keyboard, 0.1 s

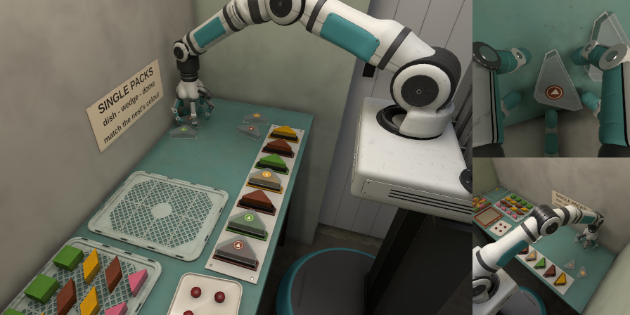R -161 626 1036, 1 100 0, -99 0 14, 83, tips 0 -50 146, 47 -15 146, 29 40 146, -29 40 146, -47 -16 146. Base. Camera 662, 0 62 78, 100 0 0

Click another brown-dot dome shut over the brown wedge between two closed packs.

> f4
